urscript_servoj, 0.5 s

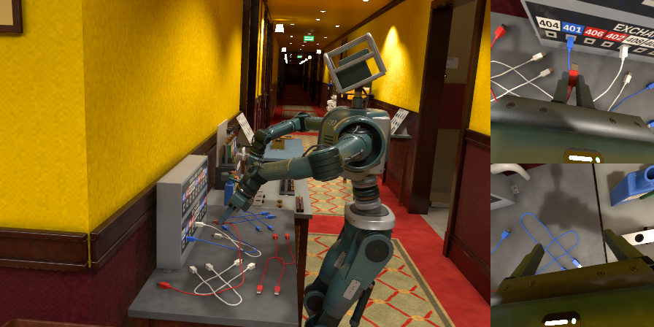R joints 85 64 -97 119 65 -71 59, 457 -266 158, 34 0 -94, 1 -100 1, 110. L joints 86 70 -106 121 46 -54 63, 484 287 147, 57 -4 -82, -8 -100 0, 15. Torso joints 444. Base. Camera 287 1739 645, 8 -98 -20, -99 -9 4
servoj([1.4815, 1.1132, -1.6911, 2.0697, 1.1388, -1.2327, 1.0333]) # right
rq_move(0) # right
servoj([1.4930, 1.2144, -1.8414, 2.1045, 0.8004, -0.9393, 1.1020]) # left
rq_move(221) # left
set_torso([0.444])
set_base([0.000, 0.000, 0.0000])

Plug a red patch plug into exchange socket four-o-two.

servoj([1.4848, 1.1140, -1.6893, 2.0722, 1.1419, -1.2363, 1.0332]) # right
servoj([1.3925, 0.8563, -1.8512, 1.9527, 0.6362, -1.0573, 1.4337]) # left
rq_move(255) # left
set_torso([0.443])
set_base([0.000, 0.000, -0.0005])
